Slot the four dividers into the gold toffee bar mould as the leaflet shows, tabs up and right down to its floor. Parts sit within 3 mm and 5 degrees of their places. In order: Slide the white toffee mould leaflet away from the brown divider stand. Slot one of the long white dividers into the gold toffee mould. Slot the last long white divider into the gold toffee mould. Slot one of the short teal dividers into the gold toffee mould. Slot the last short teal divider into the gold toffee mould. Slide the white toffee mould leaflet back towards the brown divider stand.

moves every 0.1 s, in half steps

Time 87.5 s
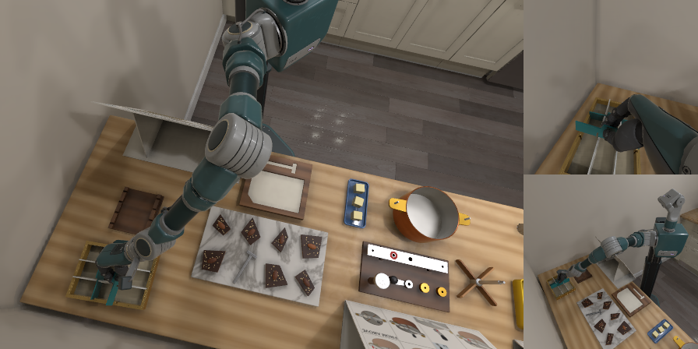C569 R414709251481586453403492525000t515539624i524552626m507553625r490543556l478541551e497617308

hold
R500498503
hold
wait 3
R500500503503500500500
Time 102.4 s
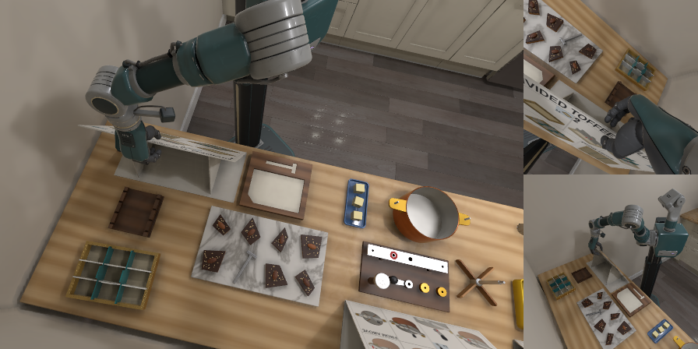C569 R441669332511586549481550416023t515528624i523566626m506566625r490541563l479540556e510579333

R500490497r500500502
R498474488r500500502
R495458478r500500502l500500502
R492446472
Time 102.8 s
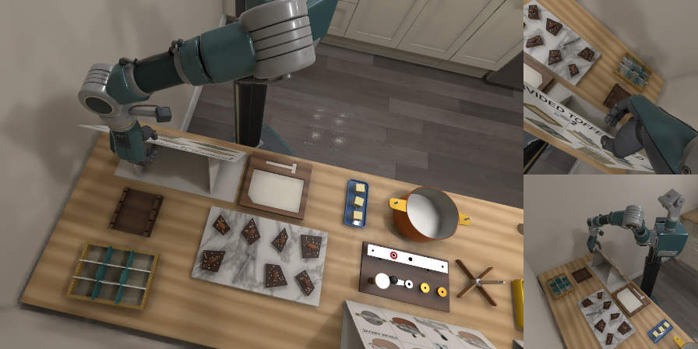C569 R440663328511586549481550416023t515528624i523566626m506566625r490541566l478540559e511579333

R494444471
R494450474
R496464483l501499500
R498482494502500499500
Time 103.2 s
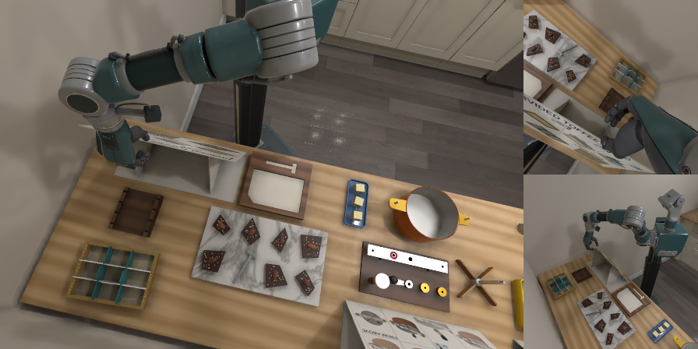C569 R439655323511586549480550416023t515528624i523566626m506566625r490541566l478539559e512579333

hold
hold
hold
hold
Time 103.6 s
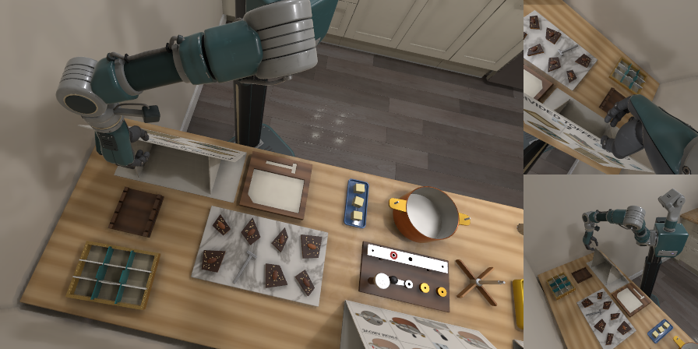C569 R439654323511586550481551416023t515528624i523566626m506566625r490540566l479539559e512579333

hold
hold
hold
hold
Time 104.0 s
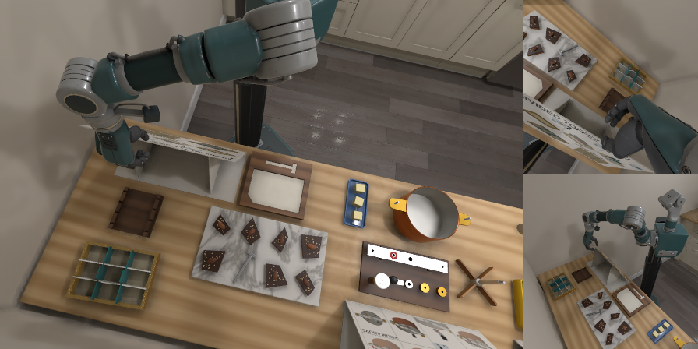C569 R439654323511586550481551416023t515528624i523566626m506566625r490540566l479539559e512579333

done
